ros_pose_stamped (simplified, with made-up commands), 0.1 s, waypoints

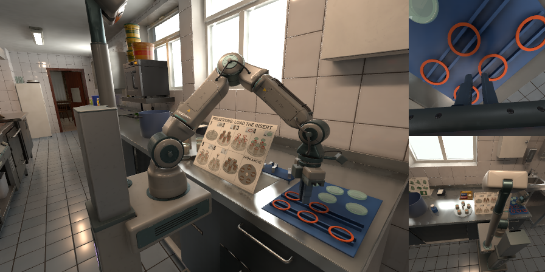R 363 -370 66, -1 2 -100, -67 -74 -1, 14. Base. Camera -233 -610 429, 59 76 -25, 79 -62 -3
pose: {position: {x: 0.3630, y: -0.3698, z: 0.0660}, orientation: {x: -0.934, y: 0.358, z: 0.009, w: 0.008}}
gripper: {position: 0.0145}
base: {forward: 0.0000, left: 0.0000, turn_left: 0.000}

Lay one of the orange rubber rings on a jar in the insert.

pose: {position: {x: 0.3649, y: -0.3771, z: 0.0539}, orientation: {x: -0.933, y: 0.359, z: 0.003, w: 0.004}}
base: {forward: 0.0000, left: 0.0001, turn_left: 0.001}
